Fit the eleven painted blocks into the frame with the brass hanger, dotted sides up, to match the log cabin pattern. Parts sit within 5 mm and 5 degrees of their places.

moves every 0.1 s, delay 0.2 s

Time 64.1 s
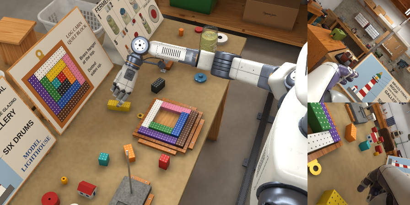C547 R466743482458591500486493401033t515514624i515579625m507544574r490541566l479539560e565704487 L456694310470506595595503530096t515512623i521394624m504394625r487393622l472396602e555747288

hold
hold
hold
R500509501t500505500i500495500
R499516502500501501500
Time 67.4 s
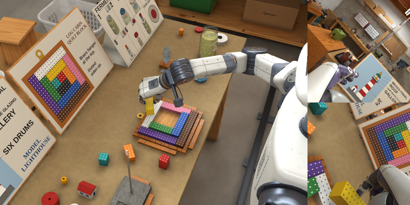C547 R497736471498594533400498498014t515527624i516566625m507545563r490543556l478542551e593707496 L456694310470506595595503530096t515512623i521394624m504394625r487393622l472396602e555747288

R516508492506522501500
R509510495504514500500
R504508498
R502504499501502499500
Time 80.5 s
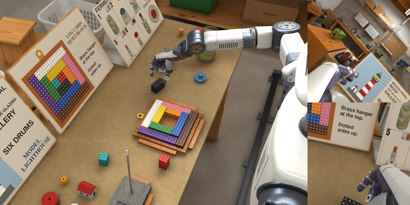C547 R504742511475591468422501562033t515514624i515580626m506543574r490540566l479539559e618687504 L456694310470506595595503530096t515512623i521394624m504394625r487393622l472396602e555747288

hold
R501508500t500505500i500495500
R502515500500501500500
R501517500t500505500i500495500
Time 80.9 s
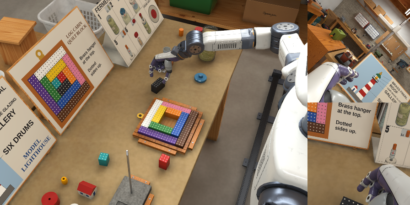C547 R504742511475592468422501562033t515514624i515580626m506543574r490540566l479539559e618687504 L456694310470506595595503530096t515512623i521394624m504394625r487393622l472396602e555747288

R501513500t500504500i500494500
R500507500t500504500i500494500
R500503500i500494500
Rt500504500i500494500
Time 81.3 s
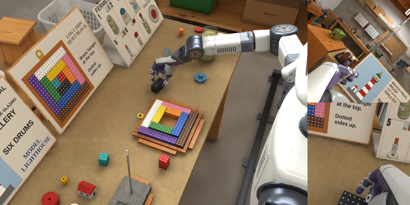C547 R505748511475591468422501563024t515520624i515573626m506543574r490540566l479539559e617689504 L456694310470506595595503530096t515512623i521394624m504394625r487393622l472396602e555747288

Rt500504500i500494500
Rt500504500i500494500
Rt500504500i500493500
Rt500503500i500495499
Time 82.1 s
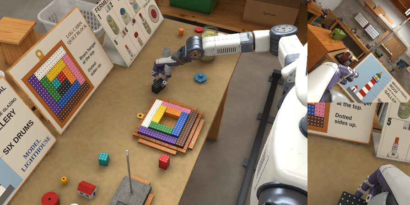C547 R505748511475592468422501563015t515524625i515564626m506544573r490540565l479539559e617689504 L456694310470506595595503530096t515512623i521394624m504394625r487393622l472396602e555747288

R504465482500497500500t501516496m500500497r500500497l501501498
R508469467501495500500m500500497l500500498
R510479452500493500500m500500497r500500497l500500498
R513490443500491500500m500500497l500500498
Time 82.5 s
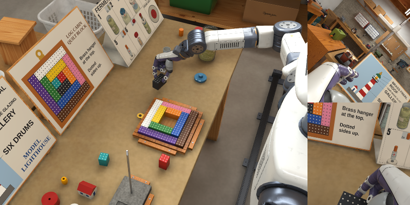C547 R506737506476592468421500561014t515525624i515564626m506544569r490540561l479540555e619686504 L456694310470506595595503530096t515512623i521394624m504394625r487393622l472396602e555747288

R513497441500491500500m500500497r500501497l500501498
R514501439499490499500
R513501441499490499500m500500497r500501498l500501498
R512503445499491500500
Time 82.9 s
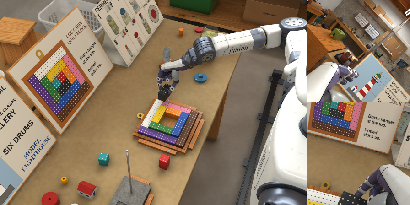C547 R511733484480592466414500551014t515525624i515564626m506544566r490541558l479540553e624682504 L456694310470506595595503530096t515512623i521394624m504394625r487393622l472396602e555747288

R510506453499493500500m500501498r499501499l500501499
R507508467499495500500
R504509481499497500500
R502507492r500501499
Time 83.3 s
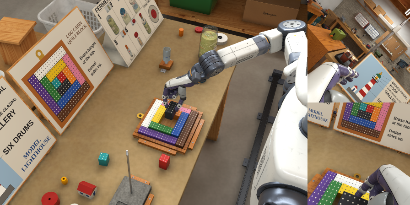C547 R517735461484592463409501541015t515525624i515564626m506545563r490542557l478541551e623685504 L456694310470506595595503530096t515512623i521394624m504394625r487393622l472396602e555747288

R501503497500499500500
hold
hold
hold
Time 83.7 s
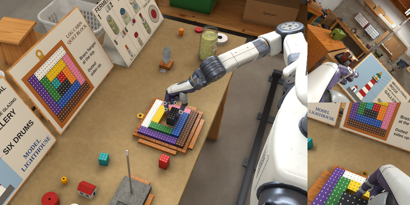C547 R517737459485591463408501539015t515525624i515564626m506545563r490542556l478541551e623686504 L456694310470506595595503530096t515512623i521394624m504394625r487393622l472396602e555747288

R499501501500501501500
R499502501
R500503500500501501500
R500503500
R500505500
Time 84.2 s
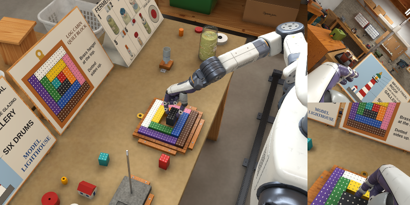C547 R517738459484591463408500540015t515525624i515564626m506545563r490543556l478541551e623686504 L456694310470506595595503530096t515512623i521394624m504394625r487393622l472396602e555747288

R500508500
R500510500
R500511500
R500511500
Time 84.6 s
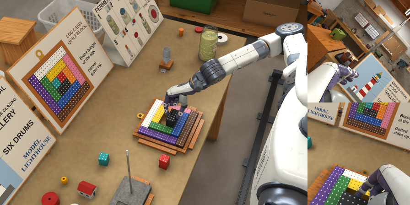C547 R517740459483591463409499540015t515525624i515564626m506545563r490543556l478541551e623687503 L456694310470506595595503530096t515512623i521394624m504394625r487393622l472396602e555747288

R501511500
R502508500
R502505500
hold
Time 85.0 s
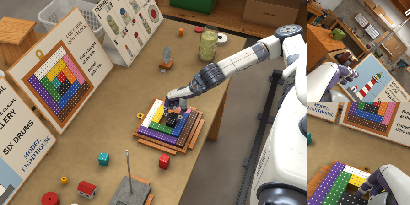C547 R517745459483591463409500540015t515525624i515564626m506545563r490543556l478541551e623689503 L456694310470506595595503530096t515512623i521394624m504394625r487393622l472396602e555747288

R501501499
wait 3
Rt500507499i501492498
Rt500499500i500499500
Rt500498500i500502500
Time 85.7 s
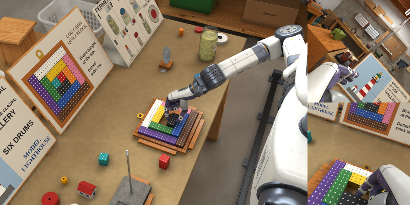C547 R518745459483591463409500540015t515526624i515565626m506545563r490543556l478541551e623689503 L456694310470506595595503530096t515512623i521394624m504394625r487393622l472396602e555747288

R500500500t500496500i500504500
R499494499t500489500i500512499m500500502r500499502l500499502
R496487497501497502500t500484500i501516499m500499505r500497503l500499504e497494502
R486482491505490506500t500490500i500511499m500500506r500498506l500499503
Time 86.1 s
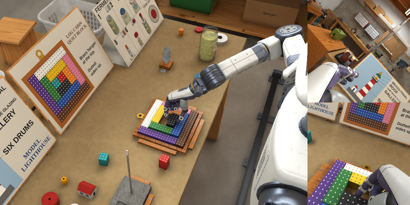C547 R518745459483591463409500540019t515523624i515568626m506545563r490542556l478541551e623689503 L456694310470506595595503530096t515512623i521394624m504394625r487393622l472396602e555747288

R476482485509483510500t500498500i500503500m500500506r500499504l501499505
R468488479511477512500m500500506r500500503
R464495476513473513500m500499505r500500502l501499504
R462499474514472514500r500500502l500500502
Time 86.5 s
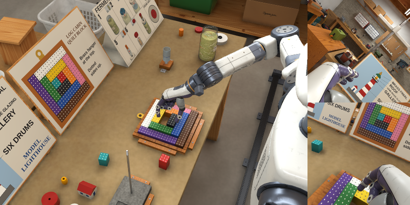C547 R511739455480592467404488524036t515512624i515581625m506544570r490540562l478540556e619690503 L456694310470506595595503530096t515512623i521394624m504394625r487393622l472396602e555748288

R462500473515471514500t500501500r500500502l500500502
R463500474515471512500r500500502
R462500474516471512500r500500502
R462500474517471511500
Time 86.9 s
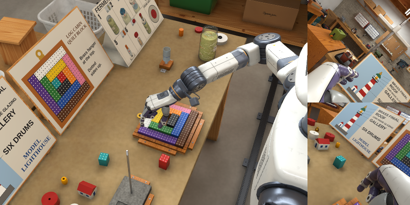C547 R494738443474594478408469476033t515514624i515579626m506543574r490540565l479539559e600697502 L456694310470506595595503530096t515512623i521394624m504394625r487393622l472396602e555748288

R462500474517471510500
R462499474518471509500
R462499474518471509500
R462500474519471508500
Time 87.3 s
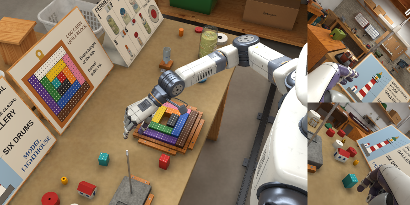C547 R478738433467594488431468435033t515514624i515579626m506543574r490540566l479539560e579696497 L456694310470506595595503530096t515512623i521394624m504394625r487393622l472396602e555748288

R462501474519472507500
R465503476518474506500
R470506479516477505500e457493471
R478508485512483503500e469496476
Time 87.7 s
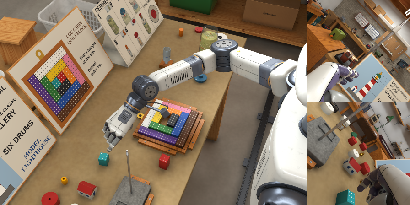C547 R463739423461592498465483408033t515514624i515579626m506543574r490540566l479539560e559695487 L456694310470506595595503530096t515512623i521394624m504394625r487393622l472396602e555748288

R487509491508490502500e482499484
R495507496
hold
R501500501500500500500
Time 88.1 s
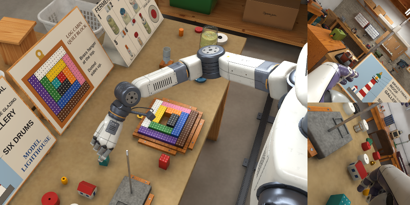C547 R456742418458591502482494402033t515514624i515579626m506543574r490540566l479539560e550694479 L456694310470506595595503530096t515512623i521394624m504394625r487393622l472396602e555747288

hold
R500500500
R499505500t500505500i500495500
R499513501
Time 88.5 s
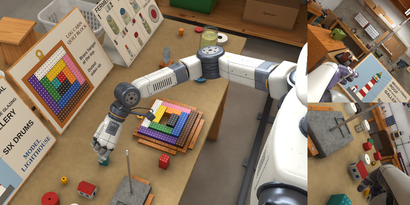C547 R457742418458591502482494402033t515514624i515579626m506543574r490540566l479539560e550694479 L456694310470506595595503530096t515512623i521394624m504394625r487393622l472396602e555747288

R500517502i500494500
R500515501500500501500t500504500i500494500
R500510500t500504500i500493500
R500505500i500493500
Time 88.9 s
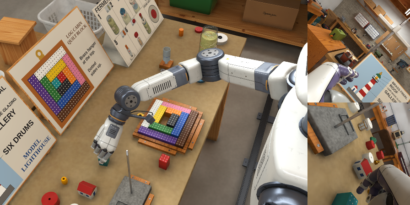C547 R456747419458591502482494402025t515519624i515574626m506543574r490540566l479539560e550696479 L456694310470506595595503530096t515512623i521394624m504394625r487393622l472396602e555747288

Rt500504500i500493499
Rt499504500i500493500
Rt499504500i500494500
Rt500502499i500497499
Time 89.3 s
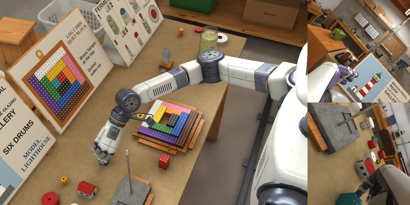C547 R456749419457590502482494402017t515523624i515566626m506543574r490540566l479539560e551698478 L456694310470506595595503530096t515512623i521394624m504394625r487393622l472396602e555747288

Rt501507498i501493497m500500499r500500499l500500498
Rt502513497i502488496m500500497r500500497
R500496500t501515497i502487496l501500497
R501489500t501515497m500500497r500500497
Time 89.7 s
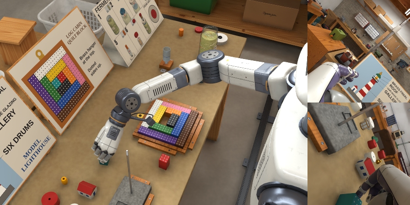C547 R456749419457590502482494402015t515524624i515564625m506543573r490540565l478539558e551698478 L456694310470506595595503530096t515512623i521394624m504394625r487393622l472396602e555747288

R503478502i502487496m500500497r500500497l501501497
R508466506500501500500m500500497
R518462514500502500500m500500497r500500497l500500498e515479522
R531467522500503499500m500500497r500500497l500500498e528480530
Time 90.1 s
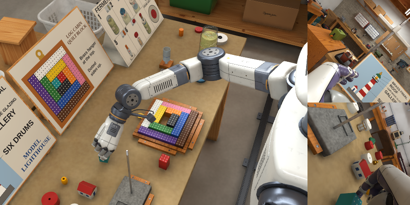C547 R457743419457590502482494402015t515525624i515564625m507544570r490540561l479540556e551696479 L456694310470506595595503530096t515512623i521394624m504394625r487393622l472396602e555747288

R542480530500504499500e540485534
R549491535500505499500m500500497r500501498l500501498
R551498538500505500500
R552500538499505500500
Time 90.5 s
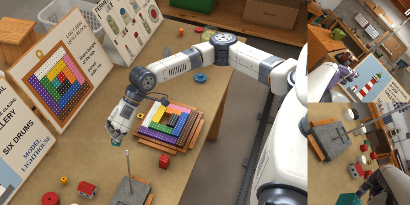C547 R473731431458591505476494403015t515525624i515564625m507544566r490540558l479540553e566688494 L456694310470506595595503530096t515512623i521394624m504394625r487393622l472396602e555748288

R552501537499505499500m500501498r499501499l500501498
R551501536500505499500
R548502535500505499500e559486513
R544504532500505499500r500501499
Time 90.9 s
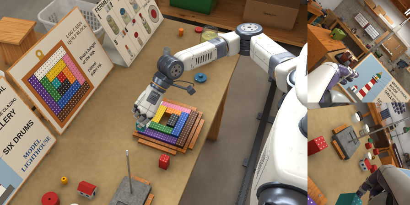C547 R491731445458591507470494405015t515525624i515564625m507544564r490541557l478541552e585686502 L456694310470506595595503530096t515512623i521394624m504394625r487393622l472396602e555748288

R535508525500504499500
R523510516
R511509508500501500500
R503505503
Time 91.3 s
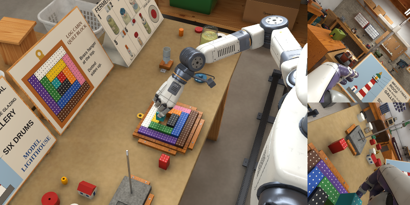C547 R509734457459591510464494407015t515525624i515564625m507545563r490542556l478542551e609681506 L456694310470506595595503530096t515512623i521394624m504394625r487393622l472396602e554748288

hold
hold
hold
R499501500501501499500
R499502500502502499500
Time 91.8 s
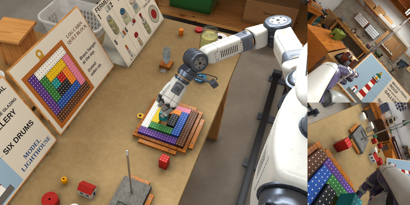C547 R509735458459591510463494407015t515525624i515564625m507545563r490542556l478542551e610681506 L456694310470506595595503530096t515512623i521394624m504394625r487393622l472396602e555748288

R499503499
R500504499
R501506500
R501507500
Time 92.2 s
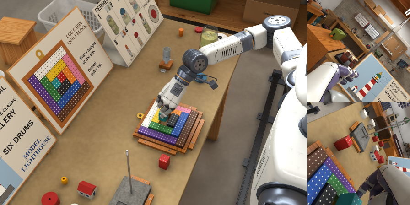C547 R509736458460591512462496408015t515525624i515564625m507545563r490542556l478542551e610681506 L456694310470506595595503530096t515512623i521394624m504394625r487393622l472396602e554748288

R501506500
R501505499
R501505499
R501507500
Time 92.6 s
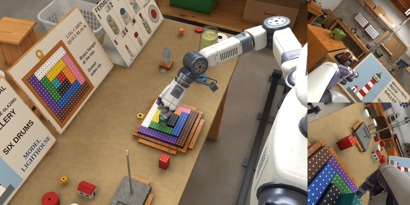C547 R509738458460591512462496408015t515525624i515564625m507545563r490542556l478542551e610682506 L456694310470506595595503530096t515512623i521394624m504394625r487393622l472396602e554748288

R500509500
R500511500
R500512500
R500511500
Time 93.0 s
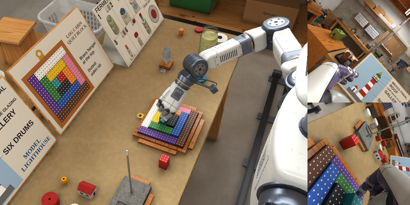C547 R510741458460591512462496408015t515525624i515564625m507545563r490542556l478542551e610683506 L456694310470506595595503530096t515512623i521394624m504394625r487393622l472396602e554748288

R500508499
R499505498
hold
R499501499
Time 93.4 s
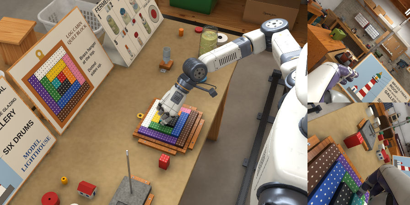C547 R510745457460591512462496408015t515525624i515564625m507545563r490542556l478542551e609685505 L456694310470506595595503530096t515512623i521394624m504394625r487393622l472396602e554748288

hold
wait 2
Rt501507499i501493499
Rt500499500i500499500
Rt500498500i500502500
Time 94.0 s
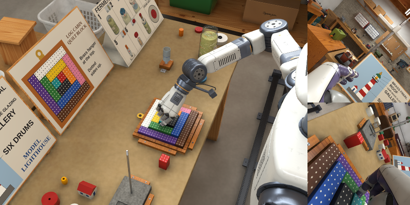C547 R509746457460591512462496408015t515524624i515564625m507545563r490542556l478542551e609685505 L456694310470506595595503530096t515512623i521394624m504394625r487393622l472396602e555748288

R500499500t500496500i500504500
R500494499t500491500i500513500m500500502r500499502l500499501
R500487496t500490500i500514500m500500506r500497503l501498505
R500479486500500499500t500494500r500499506l500499504
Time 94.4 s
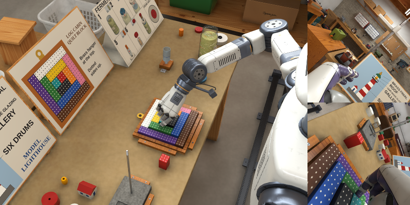C547 R509745457460591512462496408020t515521624i515567625m507545563r490542556l478542551e609685505 L456694310470506595595503530096t515512623i521394624m504394625r487393622l472396602e555748288

R500475473500501499500i500504500m500500506l501498504
R499481459499501499500t500501500m499499505r500500503l500499504
R499490448498502498500m499499505r500500502l501499504e473505499
R499497442r500500502
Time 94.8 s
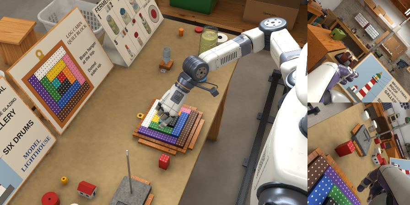C547 R509737450461591513461496408034t515514624i515579625m507544570r490540562l478539555e607684506 L456694310470506595595503530096t515512623i521394624m504394625r487393622l472396602e555748288

R499499441498502499500m500500502r500500502
R500503446498502499500r500500502l500500501
R500505454498501499500r500500502
R500508468499501499500
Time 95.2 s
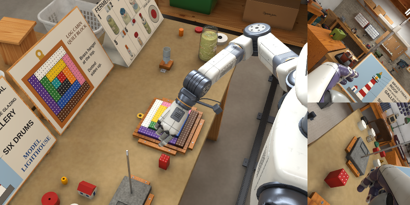C547 R509736427463592511459495409032t515514624i515579626m506543574r490540564l479539559e594688504 L456694310470506595595503530096t515512623i521394624m504394625r487393622l472396602e555748288

R500509482
R500506493
R500502498
hold
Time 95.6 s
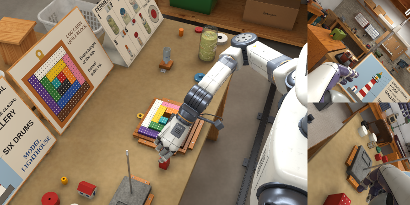C547 R509739415464593511458494410032t515514624i515579626m506544574r490540566l479539559e583696499 L456694310470506595595503530096t515512623i521394624m504394625r487393622l472396602e555748288

hold
R500509501t500505500i500495500
R500517501
R500519501t500505500i500495500
R500514500t500504500i500494500
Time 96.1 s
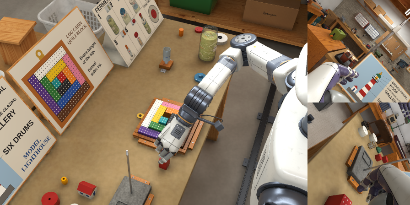C547 R509740415464593511458494410031t515515624i515578626m506544574r490540566l479539559e583696499 L456694310470506595595503530096t515512623i521394624m504394625r487393622l472396602e555748288

Rt500504500i500494500
R500502500t500504500i500494500
Rt500504500i500494500
Rt500504500i500494500
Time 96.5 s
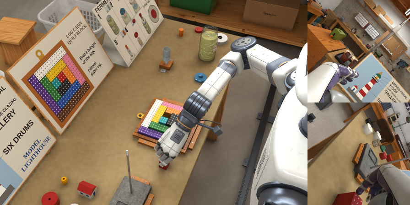C547 R509746415464593511458494410021t515521624i515571626m506543574r490540566l479539559e584699498 L456694310470506595595503530096t515512623i521394624m504394625r487393622l472396602e555748288

Rt500504500i500494500
Rt499500500i500498500
Rt500505499i501493498m500500499r500500499
R500499500t501511497i502488496m500500497r500500497l501501498
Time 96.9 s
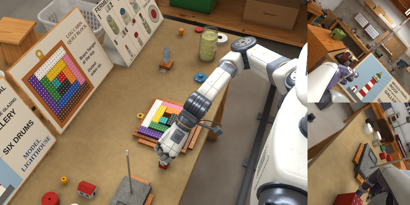C547 R509746415464593511458494410016t515524625i515566626m506543574r490540566l479539559e584699498 L456694310470506595595503530096t515512623i521394624m504394625r487393622l472396602e555748288

R500493500499500500500t502516496i502485495
R500485501i501487496m500500497r500500497l501500497
R500473506t501516496i501486496m500500497r500500497l501500498
R501464513m500500497l500500498
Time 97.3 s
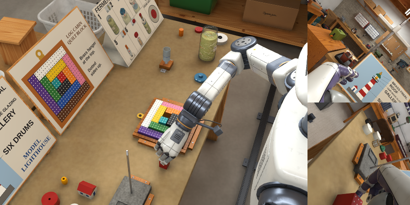C547 R509744415464593510458493410014t515525624i516564625m506544572r490540563l479540558e584698498 L456694310470506595595503530096t515512623i521394624m504394625r487393622l472396602e555748288

R502464527500499500500m500500497r500500497l500500498
R503472542
R504483554500498500500i502486496m500500497r500501497l500501498
R505494560
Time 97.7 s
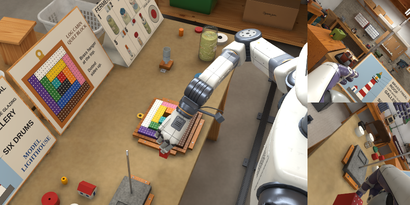C547 R510733420464593510458493409014t515525624i515564625m506544569r490540561l479540555e587691502 L456694310470506595595503530096t515512623i521394624m504394625r487393622l472396602e555748288

R504499561m500500497r500501498l500501498
R504501560500499500500
R504504555501498499500m500501497r500501498l500501498
R504506548
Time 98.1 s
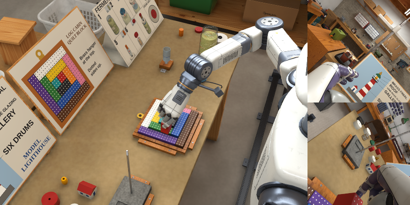C547 R511728444464593509460493409014t515525624i515564625m506544566r490541558l479541553e605682506 L456694310470506595595503530096t515512623i521394624m504394625r487393622l472396602e555748288

R502508533500499500500e512494500
R501510519r499501499
R500507508
hold
